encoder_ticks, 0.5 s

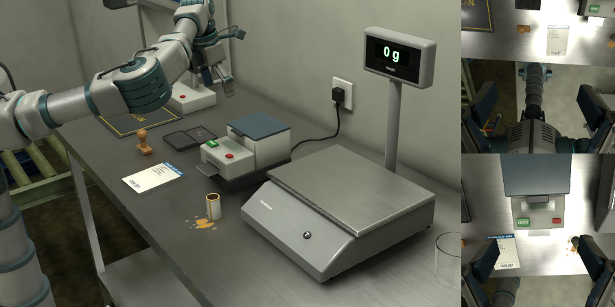R joints 107 43 -90 85 -86 95 -136, 572 -254 263, 17 -1 -98, -2 -100 1, 96. L joints 149 -1 -125 58 -26 99 -134, 453 -13 474, 0 0 -100, 0 -100 0, 96. Torso joints 407. Camera -101 -1403 783, 46 76 -47, 83 -55 -8
3271,2533,1019,3021,1066,3125,504,96,3739,2035,621,2713,1755,3179,520,96,407

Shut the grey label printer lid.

done
